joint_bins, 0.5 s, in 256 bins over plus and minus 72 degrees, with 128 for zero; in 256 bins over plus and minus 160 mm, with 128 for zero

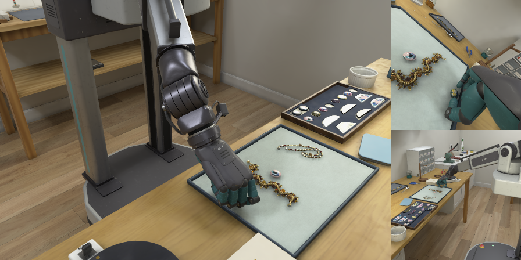R joints 29 67 137 32 -36 -51, 665 -256 758, 4 0 -100, 100 2 4, 12, tips 18 26 104, 17 69 105, 7 36 86, -9 31 78, -19 32 70. Torso joints 697. Base. Camera 973 -639 1234, -62 57 -53, 67 74 0

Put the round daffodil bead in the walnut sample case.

128 127 130 129 129 127 25 128 130 128 128 126 128 128 128 128 128 128 128 128 128 128 128 128 128 128
